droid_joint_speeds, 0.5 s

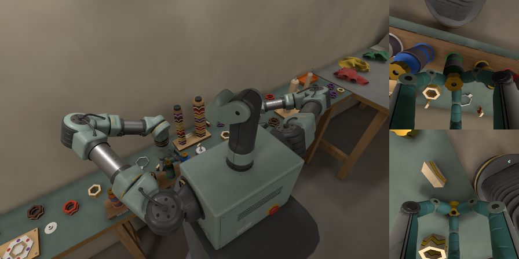R joints 68 71 -92 120 -134 88 85, 368 -366 7, 0 0 -100, -50 86 0, 12, tips 0 -14 131, 12 7 132, -13 7 132. L joints 108 23 -120 122 -108 73 -152, 393 89 112, -1 0 -100, -70 71 1, 22, tips 0 20 132, 14 -14 132, -17 -5 131. Torso joints 363. Base. Camera -233 249 924, 64 -32 -69, -51 -86 -7

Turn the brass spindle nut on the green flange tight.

[0.41, 0.02, 0.09, 0.21, 0.15, 0.49, -0.09, 1.00, 0.000, 0.000, 0.000, 0.000, 0.000, 0.000, 0.000, 0.000, 0.000, 0.06, 0.04, 0.03, 0.02, 0.06, 0.03, -0.02, 0.75, 0.000, 0.024, 0.008, 0.025, -0.020, 0.013, -0.028, -0.013, 0.011, 0.008, 0.000, 0.000, 0.000]
